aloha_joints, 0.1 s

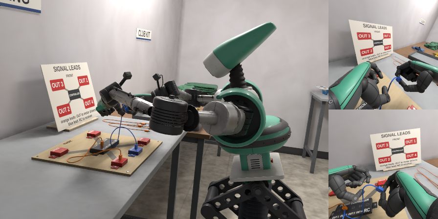R joints 93 38 -73 127 -148 83 -56, 534 23 125, 38 60 -70, 89 -43 12, 0, tips 18 38 105, 19 51 107, 6 45 63, -10 43 56, -22 42 50. L joints 116 60 -97 104 128 -36 18, 555 69 135, -21 -69 -69, -91 40 -12, 12, tips 17 -28 107, 18 -66 107, 6 -44 75, -10 -40 66, -21 -39 59. Torso joints 157. Base. Camera 46 1324 419, 24 -95 -19, -96 -26 8
[2.019, 1.042, -1.699, 1.808, 2.235, -0.633, 0.306, 0.13, 0.017, -0.028, 0.107, 0.018, -0.066, 0.107, 0.006, -0.044, 0.075, -0.010, -0.040, 0.066, -0.021, -0.039, 0.059, 1.619, 0.658, -1.275, 2.224, -2.589, 1.446, -0.978, 0.00, 0.018, 0.038, 0.105, 0.019, 0.051, 0.107, 0.006, 0.045, 0.063, -0.010, 0.043, 0.056, -0.022, 0.042, 0.050, 0.157, 0.000, 0.000, 0.000]

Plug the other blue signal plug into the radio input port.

[2.099, 1.042, -1.765, 1.914, 2.100, -0.547, 0.530, 0.13, 0.017, -0.028, 0.107, 0.018, -0.066, 0.107, 0.006, -0.044, 0.074, -0.010, -0.040, 0.066, -0.020, -0.039, 0.059, 1.618, 0.657, -1.277, 2.225, -2.591, 1.447, -0.976, 0.00, 0.019, 0.045, 0.102, 0.020, 0.046, 0.104, 0.006, 0.045, 0.063, -0.010, 0.043, 0.056, -0.022, 0.042, 0.050, 0.157, 0.000, 0.000, 0.000]
